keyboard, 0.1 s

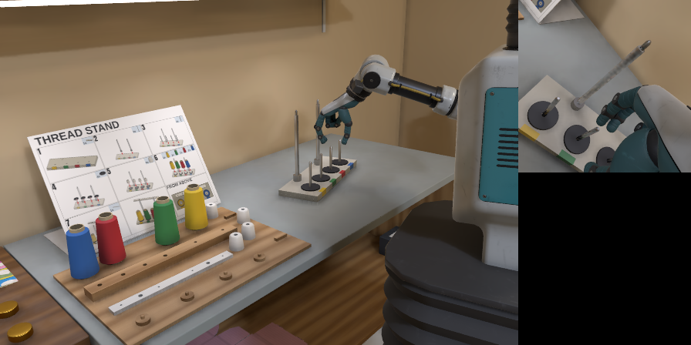R 198 373 1289, 0 100 0, -90 0 43, 44, tips 15 17 124, 24 76 125, 6 77 125, -10 40 66, -21 39 60. Base. Camera 523, -2 34 94, 100 5 0

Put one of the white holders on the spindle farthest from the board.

> a20 f4 s21 q4
